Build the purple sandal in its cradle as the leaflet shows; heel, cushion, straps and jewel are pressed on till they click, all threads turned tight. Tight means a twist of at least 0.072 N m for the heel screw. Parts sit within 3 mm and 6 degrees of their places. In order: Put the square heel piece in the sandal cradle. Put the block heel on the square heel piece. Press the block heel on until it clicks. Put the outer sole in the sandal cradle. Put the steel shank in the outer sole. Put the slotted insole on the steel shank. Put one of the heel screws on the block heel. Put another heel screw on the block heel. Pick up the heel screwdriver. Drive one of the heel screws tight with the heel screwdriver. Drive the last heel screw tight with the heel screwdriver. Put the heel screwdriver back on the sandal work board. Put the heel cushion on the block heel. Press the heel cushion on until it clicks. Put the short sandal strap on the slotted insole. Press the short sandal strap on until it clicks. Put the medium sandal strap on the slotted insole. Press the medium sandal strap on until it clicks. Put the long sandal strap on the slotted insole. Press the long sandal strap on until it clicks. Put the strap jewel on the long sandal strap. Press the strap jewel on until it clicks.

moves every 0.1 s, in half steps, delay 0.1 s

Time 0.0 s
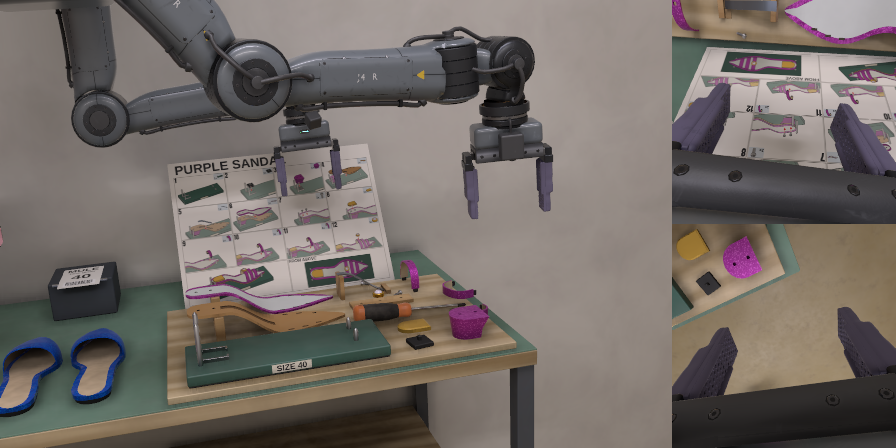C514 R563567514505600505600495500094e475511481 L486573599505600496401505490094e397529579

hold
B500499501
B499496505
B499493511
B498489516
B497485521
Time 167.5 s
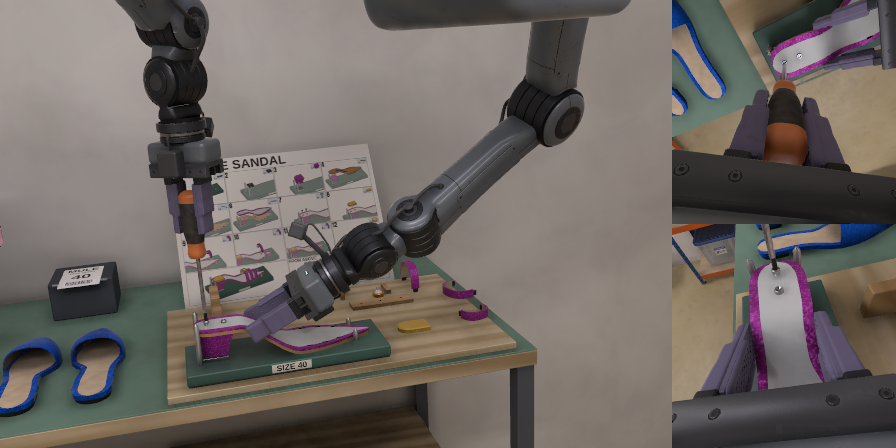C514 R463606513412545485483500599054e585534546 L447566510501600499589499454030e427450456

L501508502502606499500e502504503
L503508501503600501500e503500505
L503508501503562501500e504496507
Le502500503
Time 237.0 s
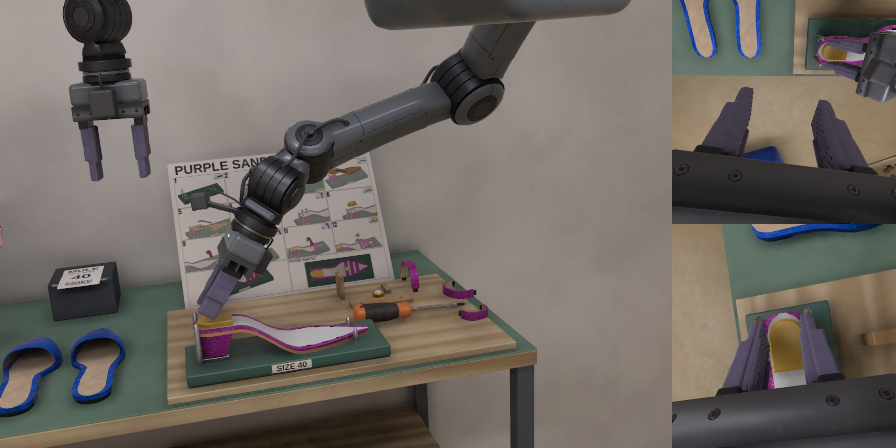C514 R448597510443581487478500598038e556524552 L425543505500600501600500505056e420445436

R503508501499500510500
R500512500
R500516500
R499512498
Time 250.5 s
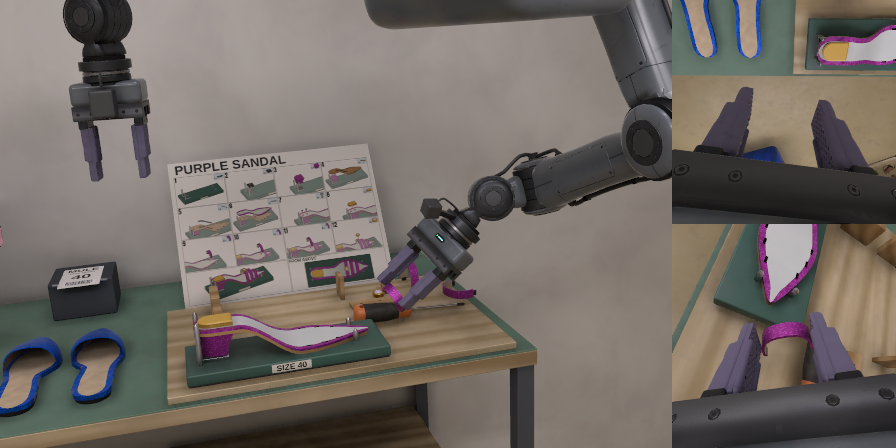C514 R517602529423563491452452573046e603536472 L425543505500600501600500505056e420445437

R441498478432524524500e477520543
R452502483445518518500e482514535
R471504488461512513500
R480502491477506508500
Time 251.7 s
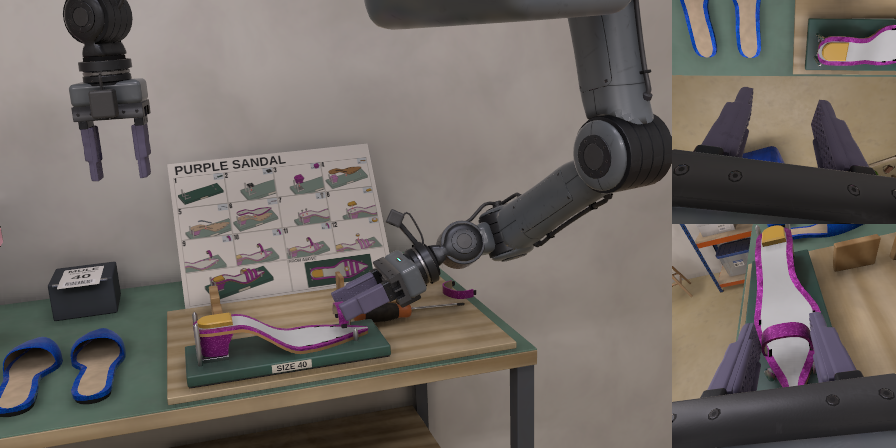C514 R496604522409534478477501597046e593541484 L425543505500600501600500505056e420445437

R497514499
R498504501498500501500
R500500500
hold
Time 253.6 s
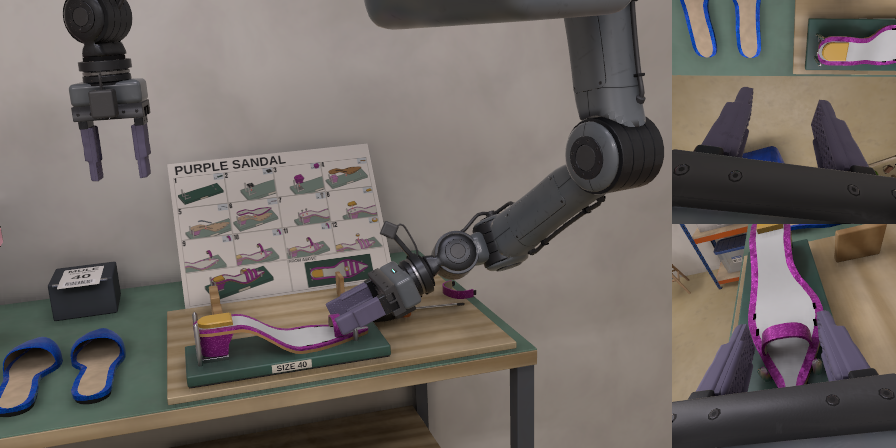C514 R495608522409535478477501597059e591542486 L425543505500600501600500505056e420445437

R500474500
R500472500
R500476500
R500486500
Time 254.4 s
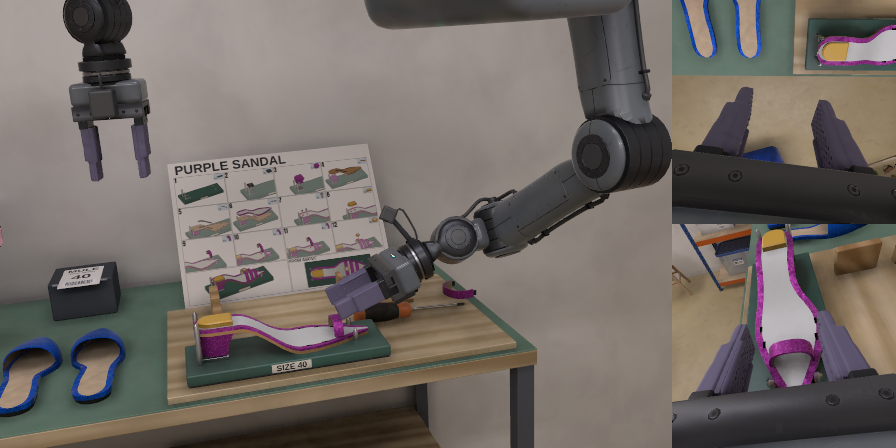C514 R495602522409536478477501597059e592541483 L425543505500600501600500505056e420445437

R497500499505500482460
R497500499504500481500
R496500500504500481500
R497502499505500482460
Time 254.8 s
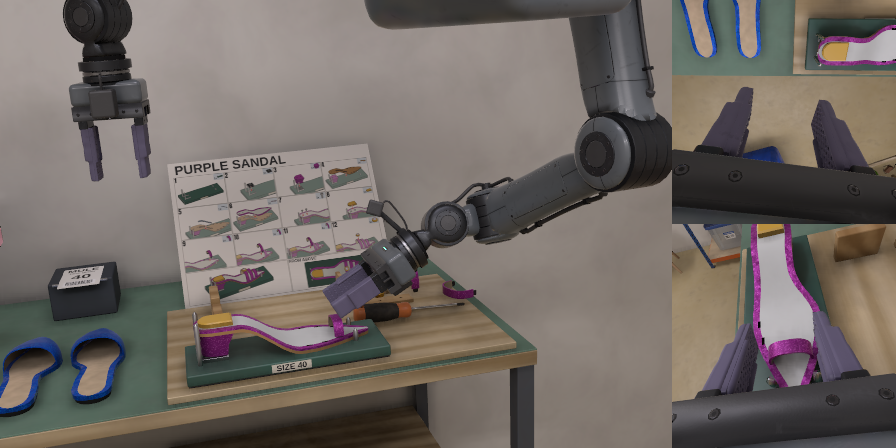C514 R494602522415549480477501597045e592540479 L425543505500600501600500505056e420445437

R497502499505500482462
R497502499505500482500e506498494
R497506499504500488500e513500506
R500512500
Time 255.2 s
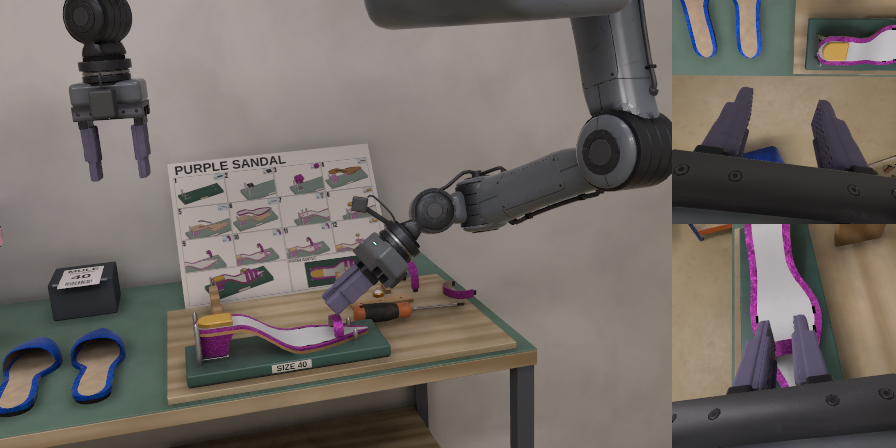C514 R494602522423561482477500597017e592540477 L425543505500600501600500505056e420445437

R502512499e508502509
R502510499
R503508501
hold
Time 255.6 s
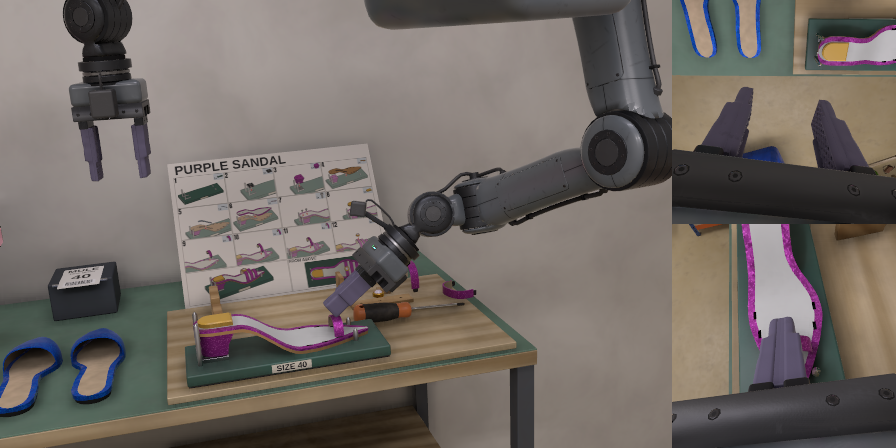C514 R494604522423561482477500597000e594540479 L425543505500600501600500505056e420445437

hold
R506512498
R508518497
R511524498
R514530496
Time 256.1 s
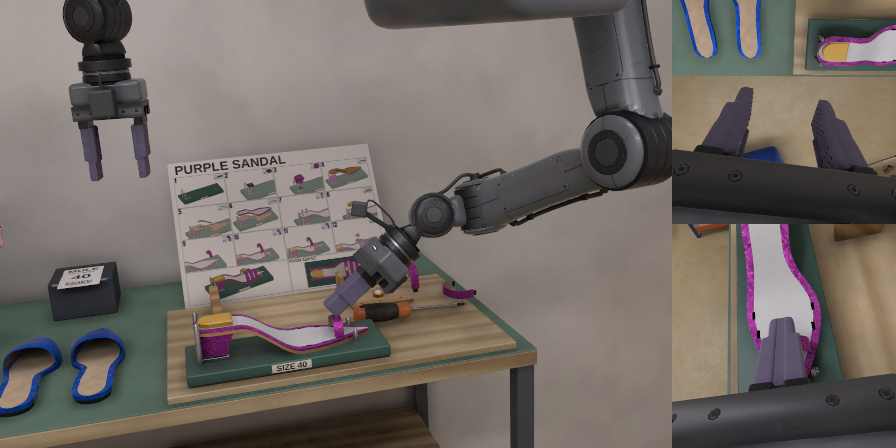C514 R494604522422560482477499597000e594540479 L425543505500600501600500505056e420445437

R516534495
R516538495
hold
hold
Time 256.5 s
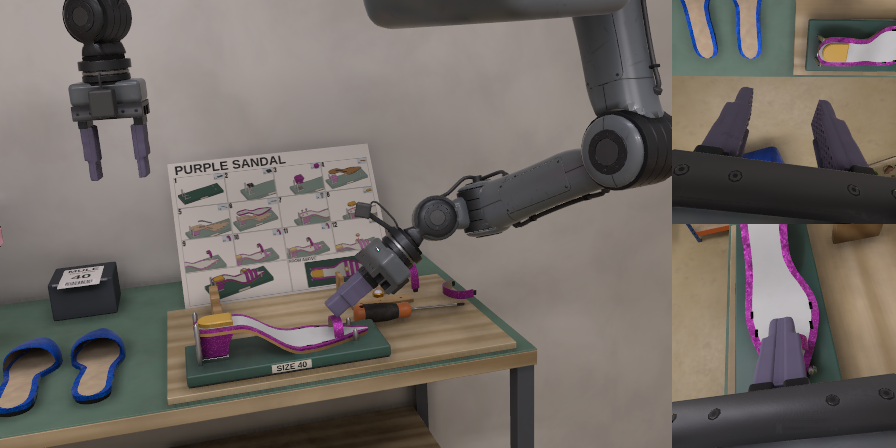C514 R494604522421558482477498597000e594540479 L425543505500600501600500505056e419445437

R509528492
R506516491
R500504493
R498496497
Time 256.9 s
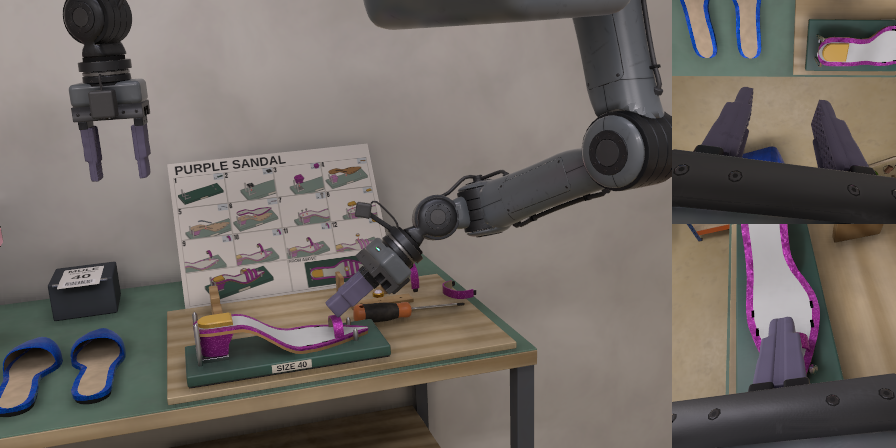C514 R495604522422559482477499597000e594540479 L425543505500600501600500505056e420445437

R496494498
R497496499
R500504500
R500510500
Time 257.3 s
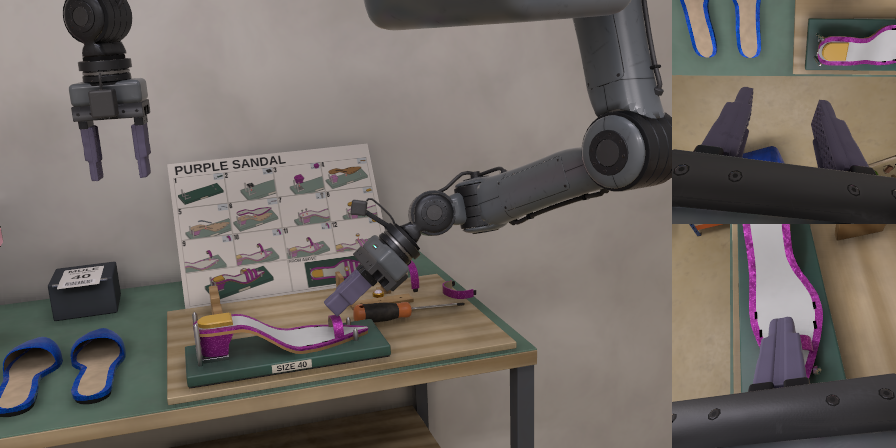C514 R494604521423561482477500597000e594540478 L425543505500600501600500505056e420445436

hold
hold
hold
R503490501499500498540
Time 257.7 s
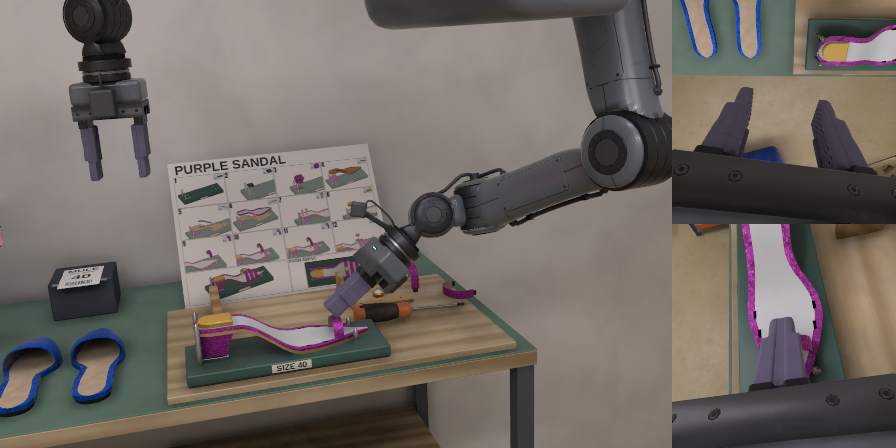C514 R494604521423561482477500597000e594540479 L425543505500600501600500505056e420445437

R504476502499500498540
R508470502500500500540
R514474503500500500540
R518478503500500500540
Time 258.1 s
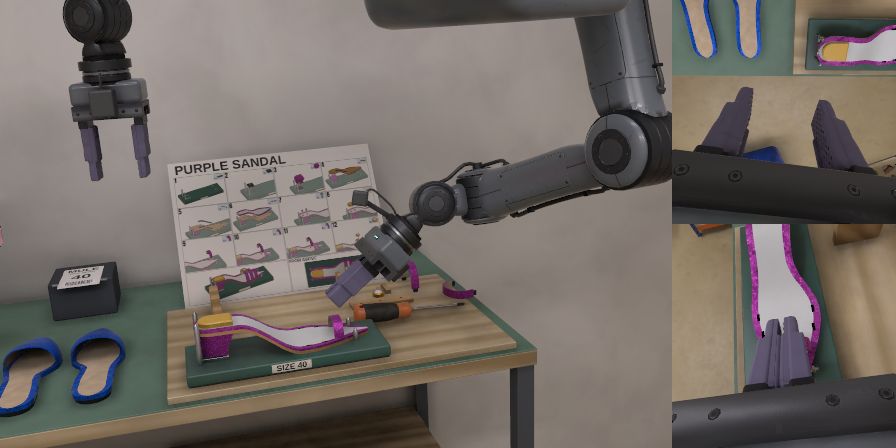C514 R495599522423562482477500597010e595540478 L425543505500600501600500505056e420445437

R518480505500500500538
R518480505
R519480504
R519480504
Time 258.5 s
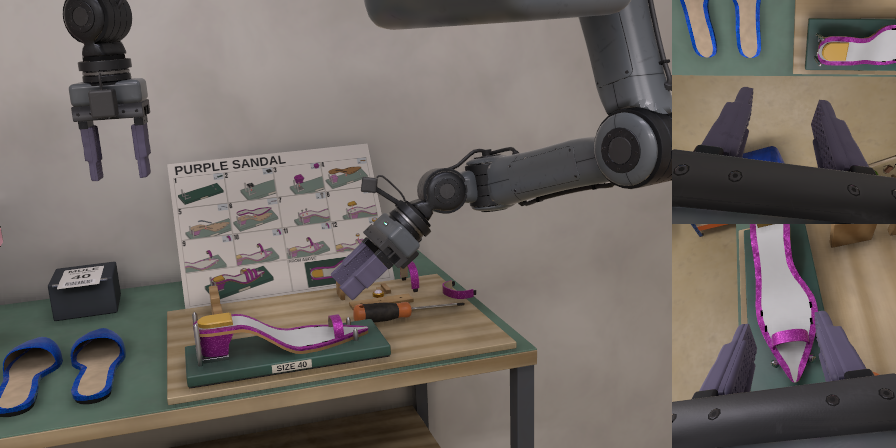C514 R499595523424562482477500597056e597539477 L425543505500600501600500505056e420445437

R517484504
R508490502
hold
hold
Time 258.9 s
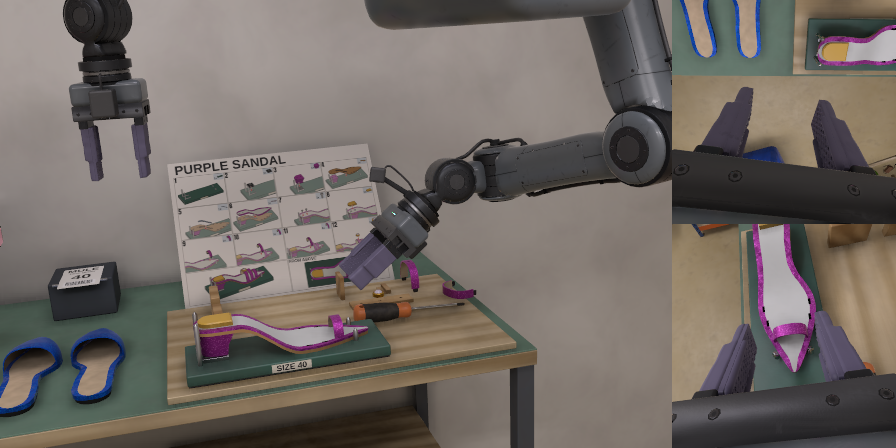C514 R502592523424562482477500597056e600538477 L425543505500600501600500505056e420445437

hold
R502502503510492501538
R505504508522482501500
R510504512533472500500
R514506515545462500500
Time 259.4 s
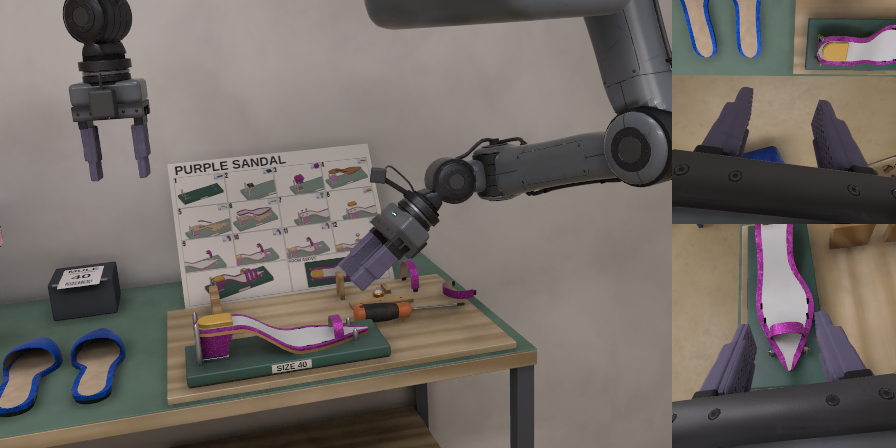C514 R503592524425563482471492595056e601539479 L425543505500600501600500505056e420445437

R517510520559450500500
R519510523567440500500
R523510526568434499500
R523510526568430499500
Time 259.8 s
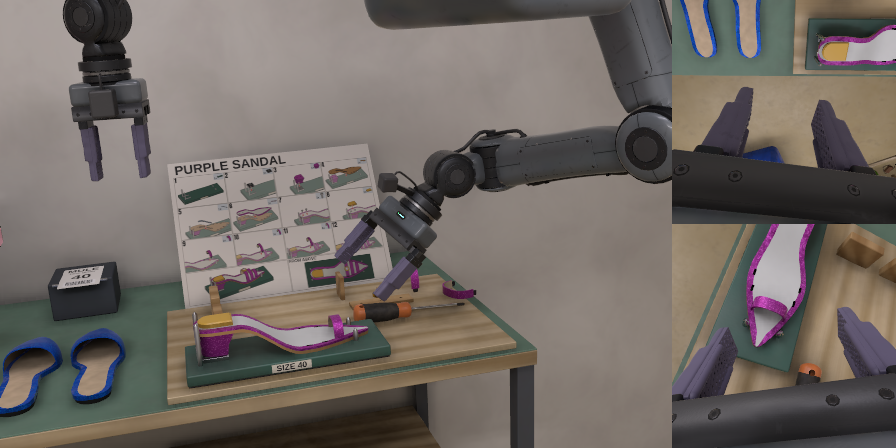C514 R507594528431571484440457567094e608539488 L425543505500600501600500505056e420445437

R523510526567428498500
R523510526564428497500
R522510524562426496500
R522510524559422496500
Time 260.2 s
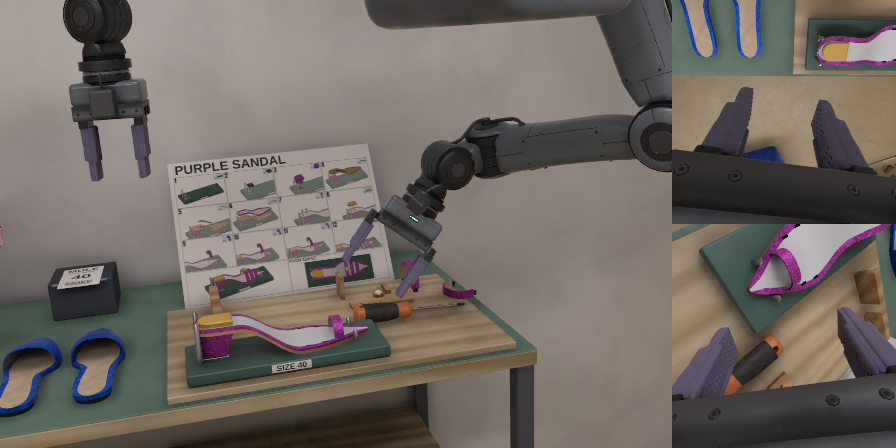C514 R512596534441579487420440498094e616537501 L425543505500600501600500505056e420445437

R522510527556420495500
R523510526555420494500
R523510526552418493500
R523510526547416492500
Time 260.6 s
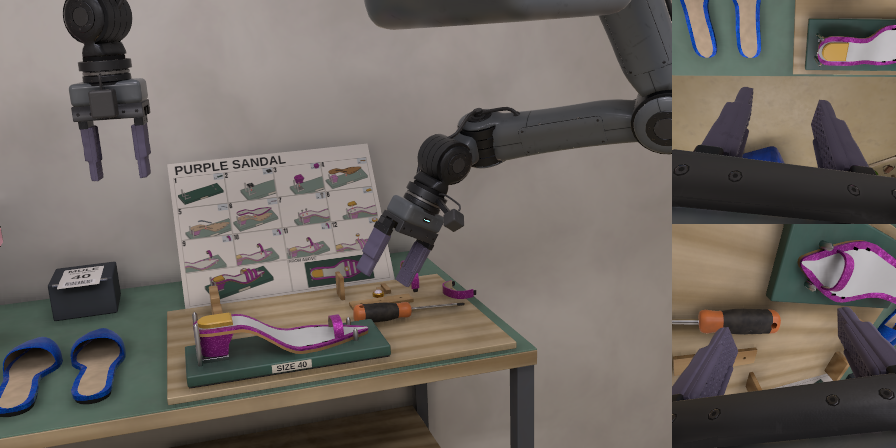C514 R517598540451587491441459430094e622534518 L425543505500600501600500505056e420445437

R523510526546414490500
R523510526544412491500
R522510524540412489500
R523508526537412488500
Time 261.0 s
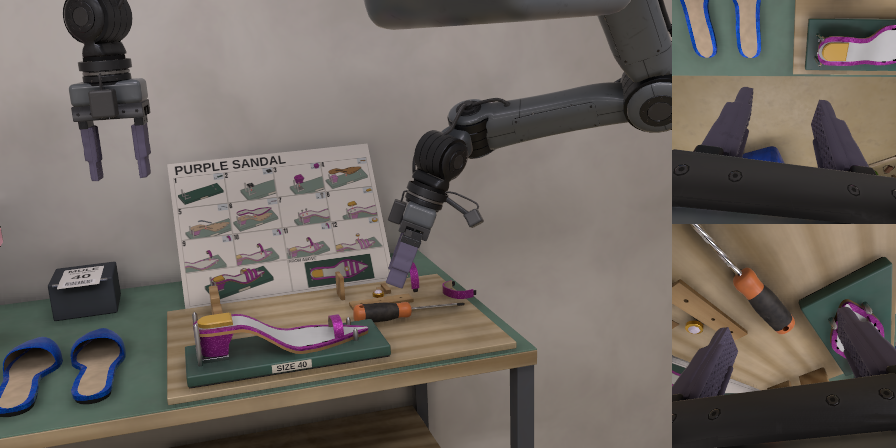C514 R522601545462592494499494400094e623528534 L425543505500600501600500505056e420445437

R523508526535410487500e485478552
R525510524531408485500
R522510524528408485500
R523508526526408486500
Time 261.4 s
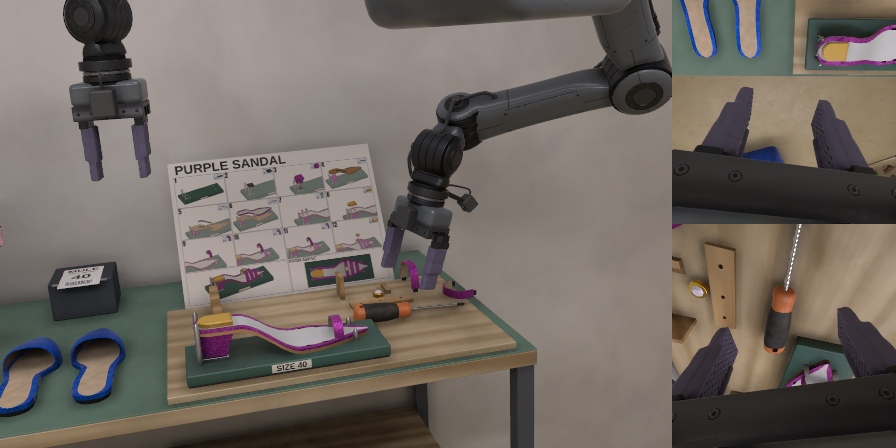C514 R528603551475597498564515425094e620523547 L425543505500600501600500505056e420445437

R525508524523406483500
R525508524520406483500
R521508525517406482500
R522508524513406480500
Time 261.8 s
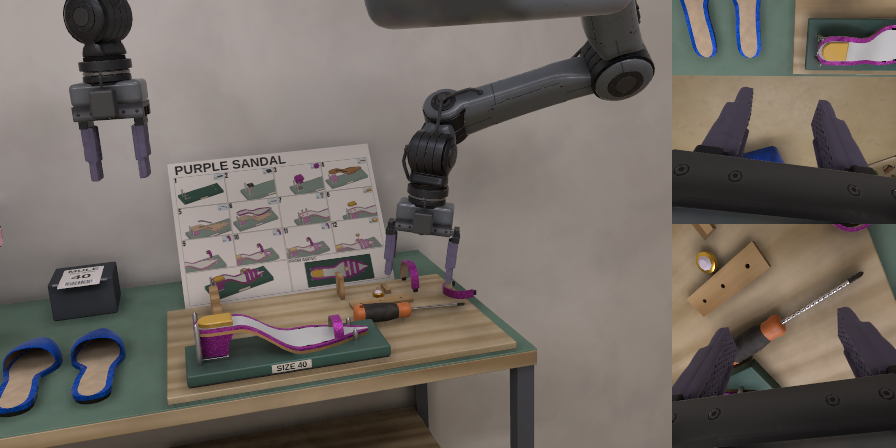C514 R533605556487599502599513489094e615518556 L425543505500600501600500505056e420445437

R523508526510406479500
R523508526508404479500
R525508524503404479500
R522506524501406478500e475494516
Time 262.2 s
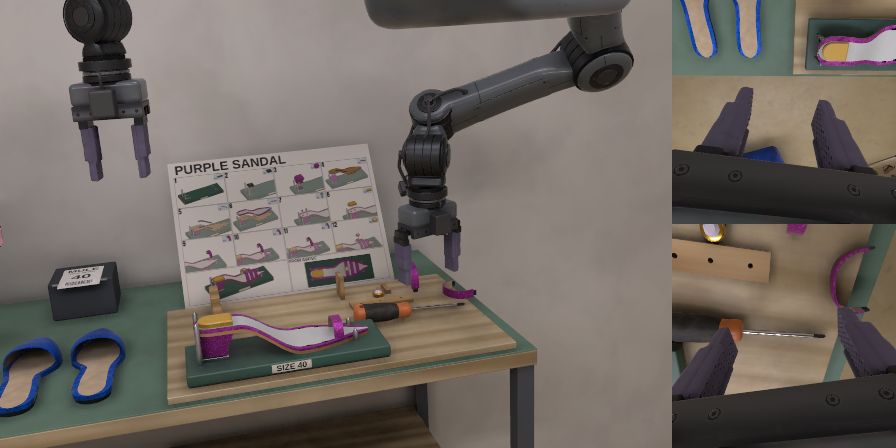C514 R538607562500600506580496559094e609515563 L425543505500600501600500505056e420445437

R523506526499406477500
R522508524497406476500
R522506524491408475500e467482526
R521506522488414474500e461474532
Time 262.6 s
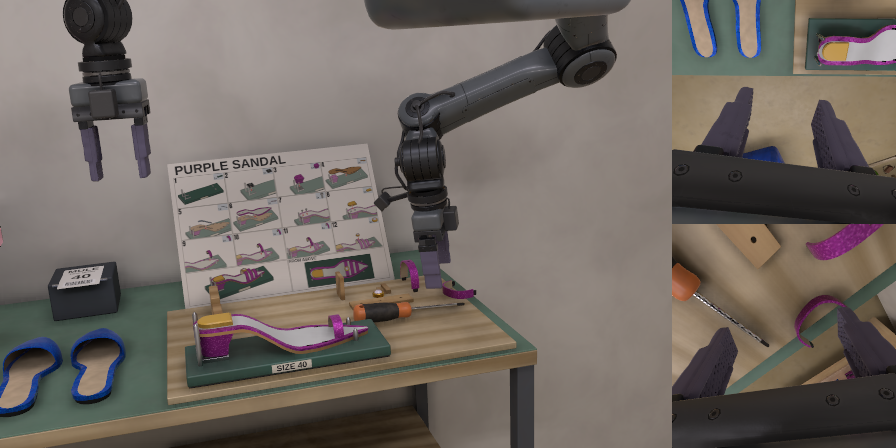C514 R543608568512599510519488597094e604513567 L425543505500600501600500505056e420445437

R518504522492428479500e468476528
R517504515492442484500e479486516
R513504509494460487500e485494507
R504502507496476493500e487494506
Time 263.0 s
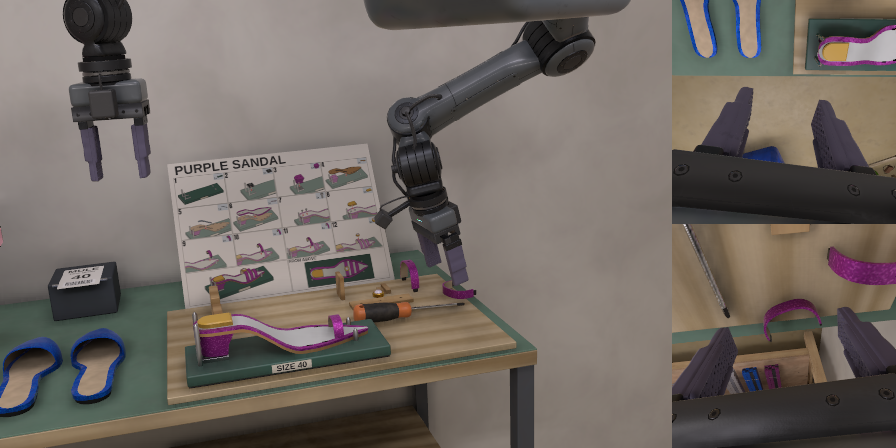C514 R548609572522597513462497592094e597508572 L425543505500600501600500505056e420445437

R499500503498488497500e493494507
hold
hold
R500500500
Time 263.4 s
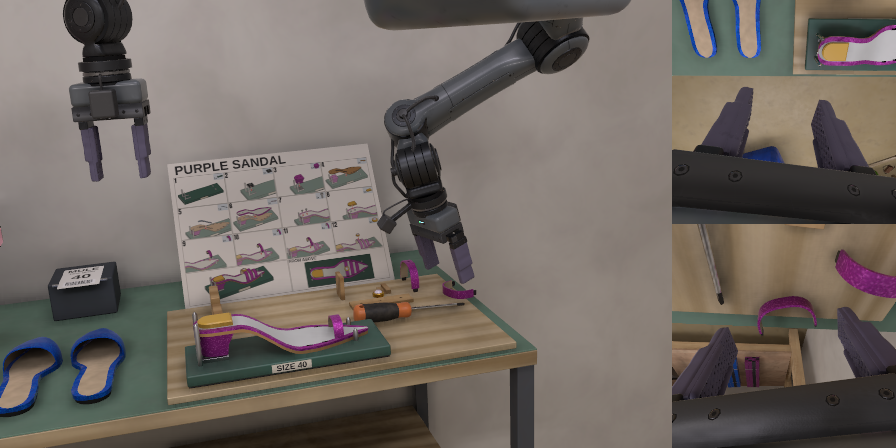C514 R548609573524596514451500587094e595508573 L425543505500600501600500505056e420445437

R501502502500500500484
R507516503
R510530505
R511536507
R510534508
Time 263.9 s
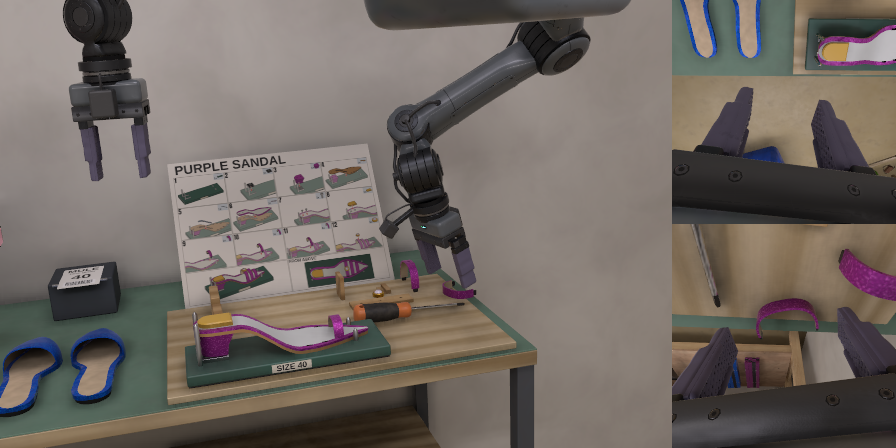C514 R550613574524596513451500587094e595508573 L425543505500600501600500505056e420445436

R508528505
R504520502
R501510502
hold
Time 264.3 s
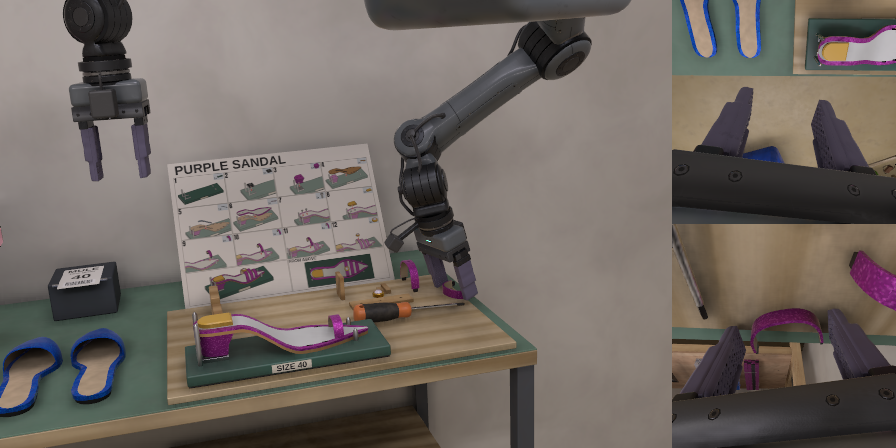C514 R551619575524596513451500587078e595510571 L425543505500600501600500505056e420445436

hold
R499500498500500500497
hold
R500500500
R500500500500500500497
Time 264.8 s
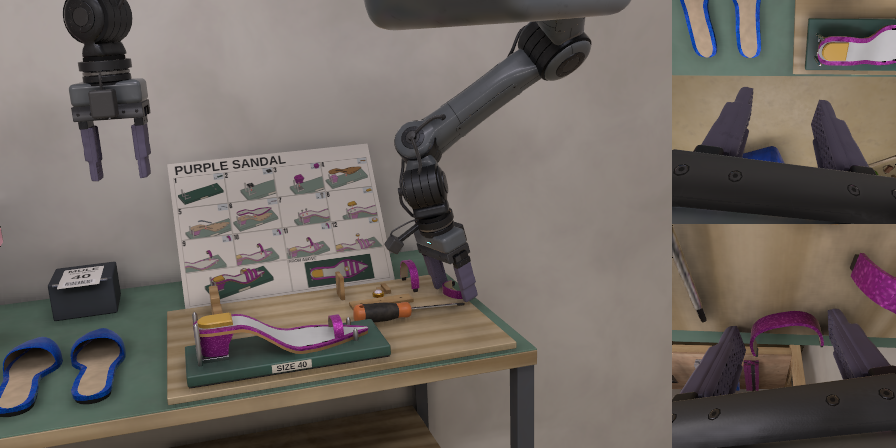C514 R551620575524596514451500587075e595510571 L425543505500600501600500505056e420445437

hold
R500500500500500500497
hold
R500500500500500500497
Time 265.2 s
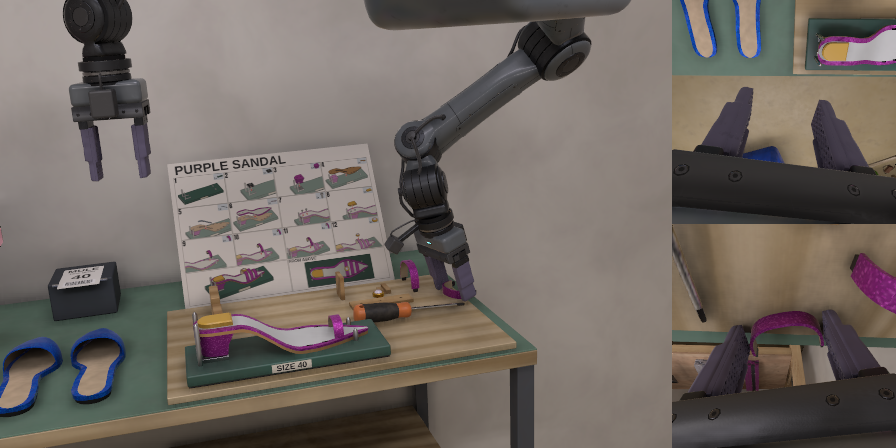C514 R551620575524596514451500587069e595510571 L425543505500600501600500505056e420445436

hold
R500500500500500500497
hold
R500500500500500500497
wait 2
R495470496499500503500
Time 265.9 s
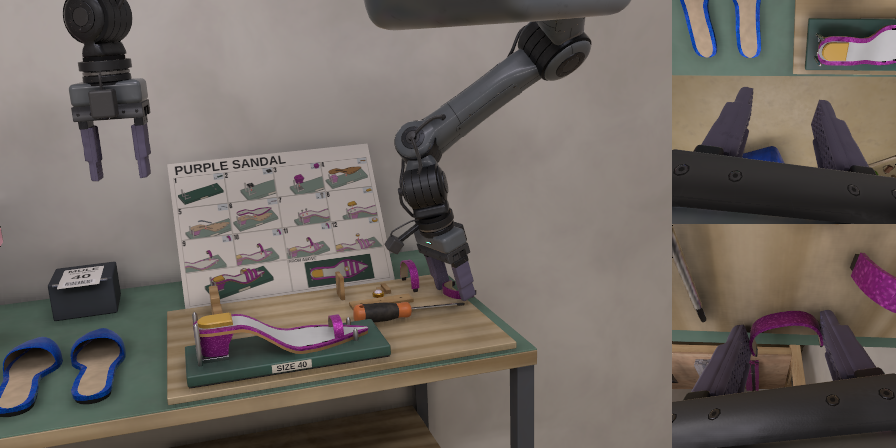C514 R551620575524596514451500587065e595510571 L425543505500600501600500505056e420445436

R489438490498500508500
R474426478491502520500
R457428459487506532500
R443436444484508541500
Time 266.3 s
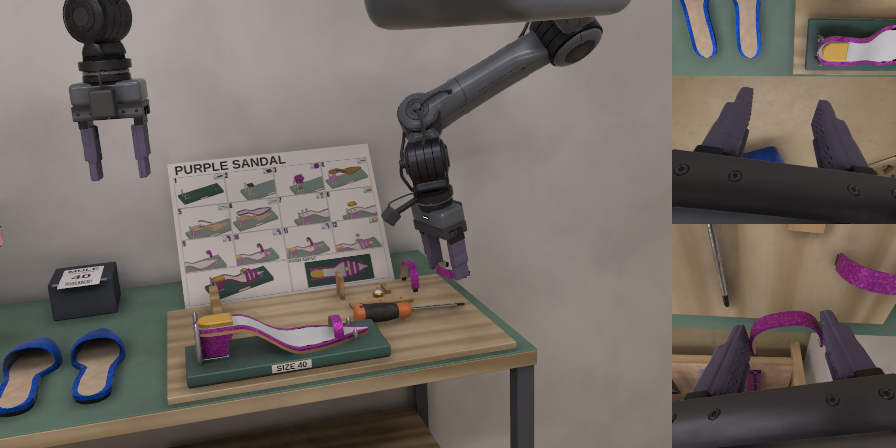C514 R547607571513599509452498588065e601505574 L425543505500600501600500505056e420445436

R433446436481508548500
R427456433478508552500
R422466429476508555500
R422474429477508557500
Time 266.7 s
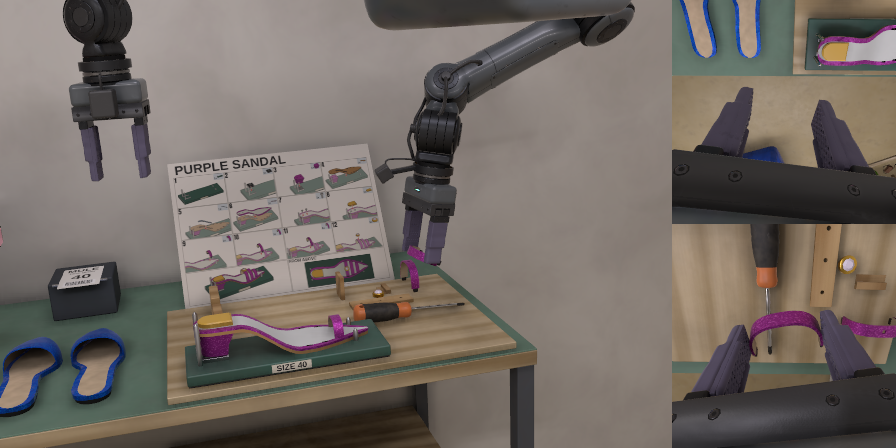C514 R532595556477597495459495591065e614497574 L425543505500600501600500505056e420445436

R423480428478508559500
R423486431478508559500
R424496432477510557500
R426508431477510557500
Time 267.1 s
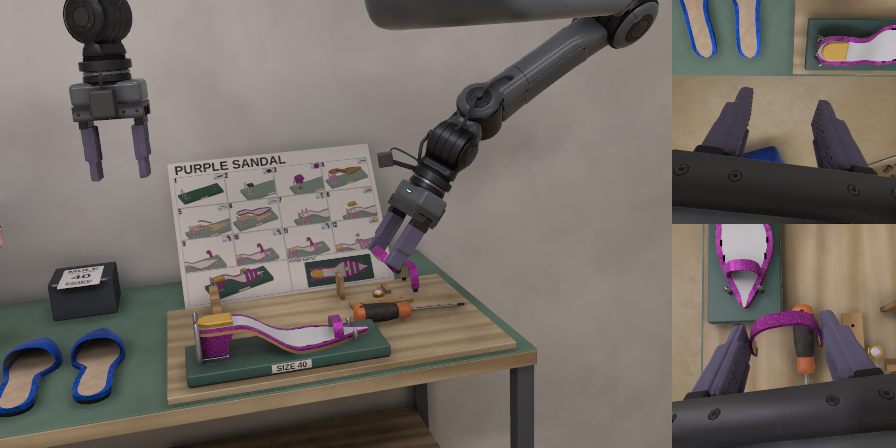C514 R515591541438577482467495594065e621498569 L425543505500600501600500505056e420445436

R428518432479510556500
R435534439482510554500
R444546445483508548500
R461546456486506535500
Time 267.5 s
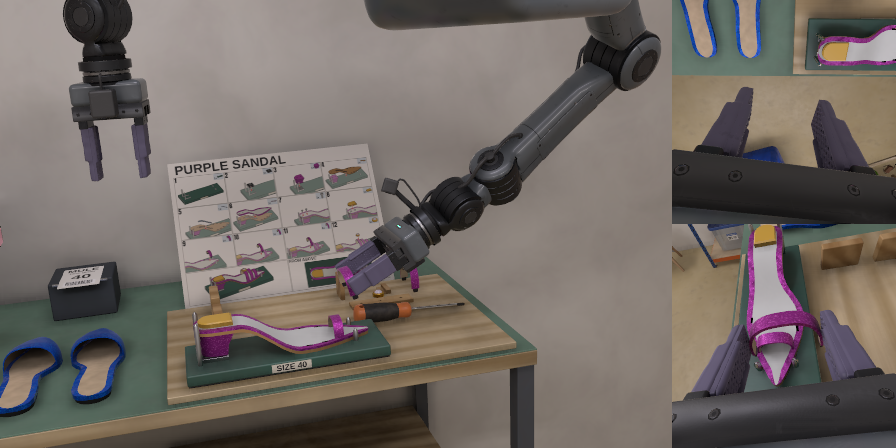C514 R499596527412542478475499597065e619515558 L425543505500600501600500505056e420445437

R476536473492504521500
R489520490498502511500
R498508497
hold
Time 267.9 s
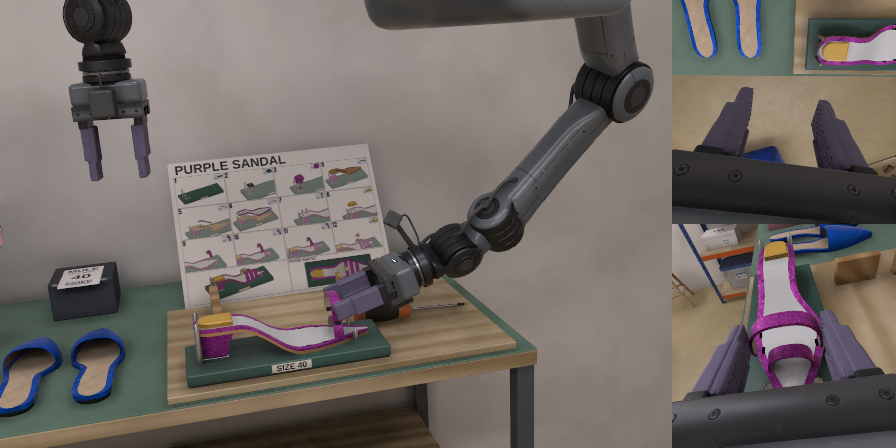C514 R494602522406528478477500597065e612527547 L425543505500600501600500505056e420445437

hold
R483510496
R467520493
R469522492
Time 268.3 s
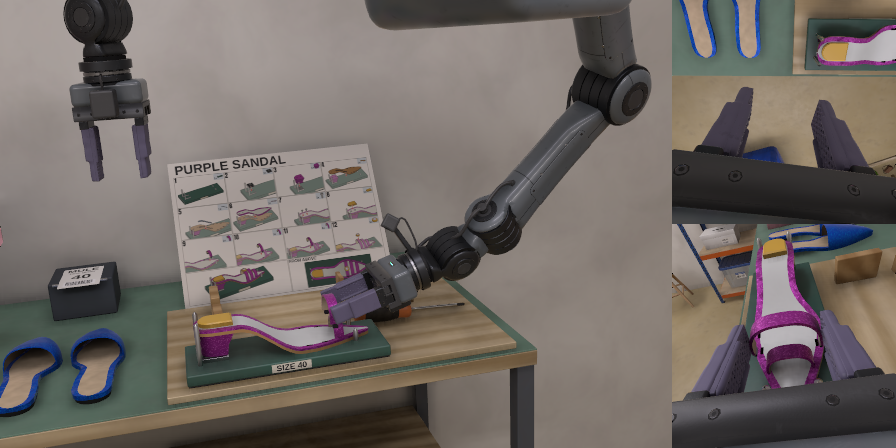C514 R492604521406528478477500597065e611528547 L425543505500600501600500505056e420445436

R485522495
R497514499501498497500
R500504500
R501500502500500500500
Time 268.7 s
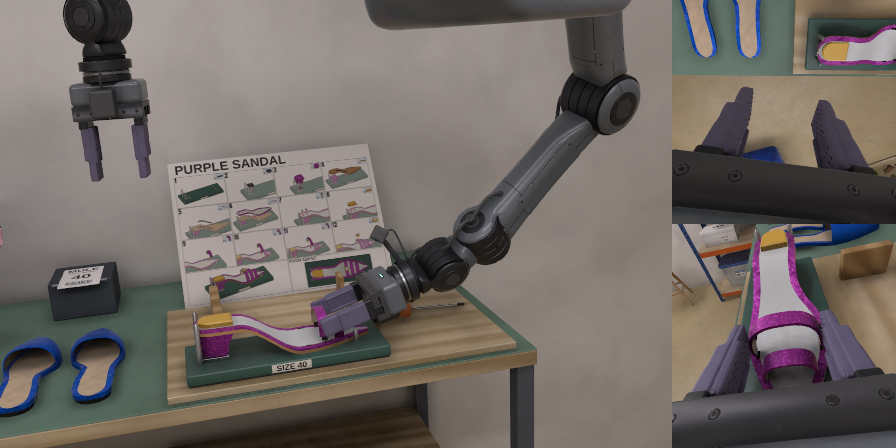C514 R489607520407529478477500597065e606531544 L425543505500600501600500505056e420445437

hold
hold
R498502501499500498500
R500504500498500497500
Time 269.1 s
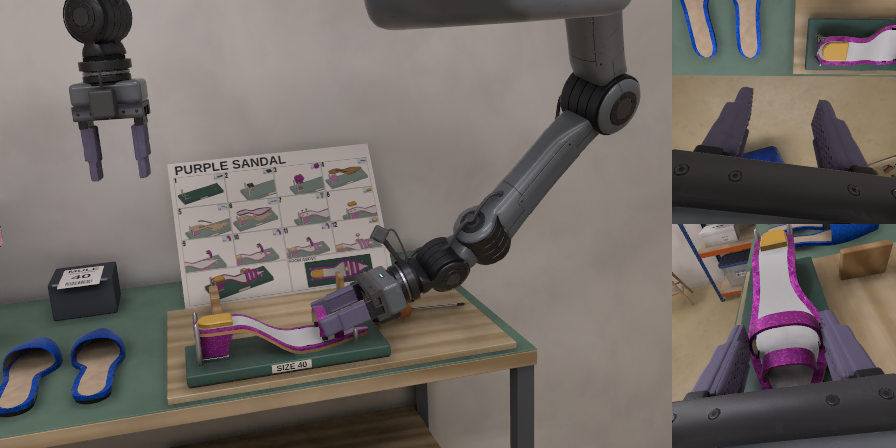C514 R489607520407529478477500597065e606531545 L425543505500600501600500505056e420445436

R500508500
R500508500
R500506500
hold
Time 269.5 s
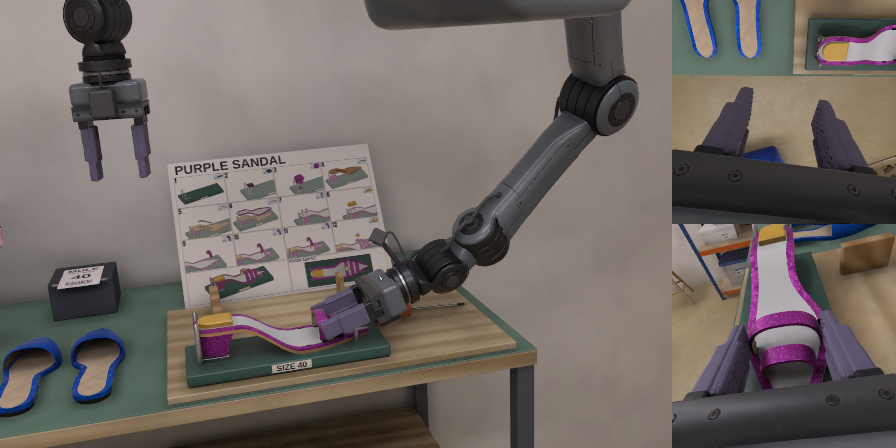C514 R489609520407530477477502597065e605531544 L425543505500600501600500505056e420445436

hold
hold
R500500500
R500502500500500500513
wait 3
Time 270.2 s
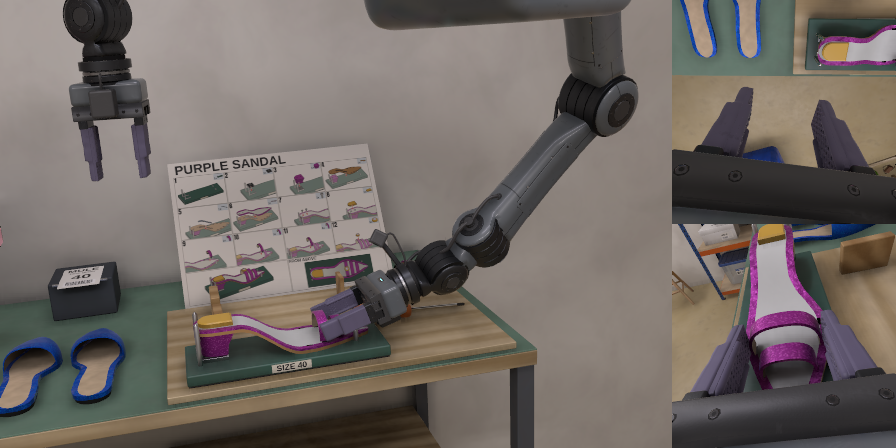C514 R489609520407530477477501597073e605531544 L425543505500600501600500505056e420445437

R500496500
R500478500
R500460500
R501456502
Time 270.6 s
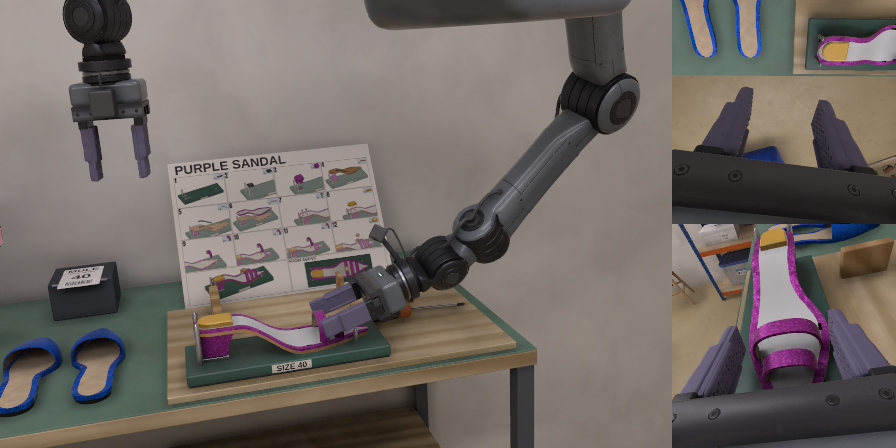C514 R489606520407530477477502597078e606531545 L425543505500600501600500505056e420445436

R500462500
R499478498
hold
hold
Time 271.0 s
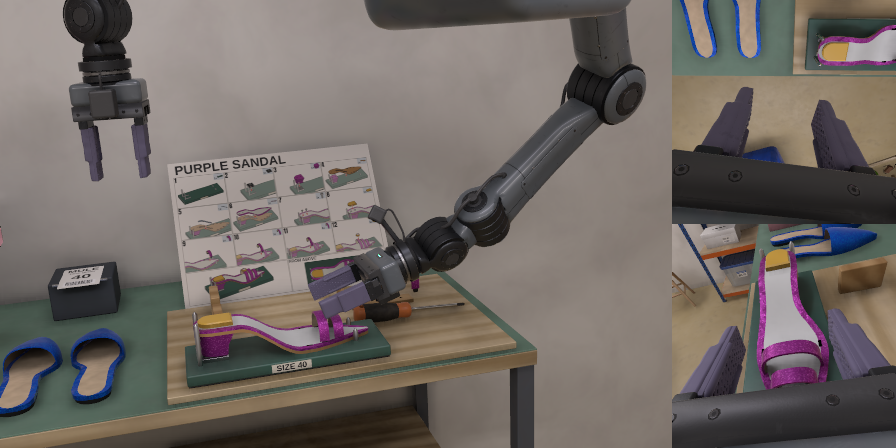C514 R489600520407530477477502597078e609527548 L425543505500600501600500505056e420445436

R500500500
R500500500499500498460
R498500501502500492460
R497500499504500488460
R497500499505500485500
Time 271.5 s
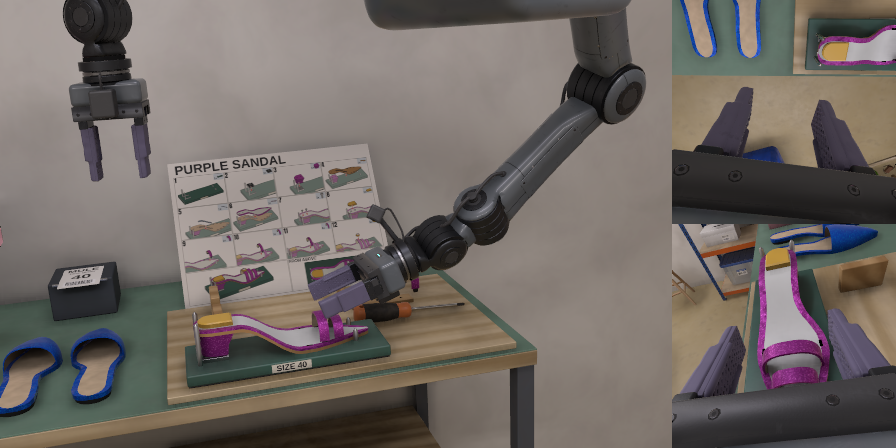C514 R489600520408532478477502597078e609527549 L425543505500600501600500505056e420445436

R497500499505500482460
R497500499506500480460
R497500499506500480460
R497500499505498482462
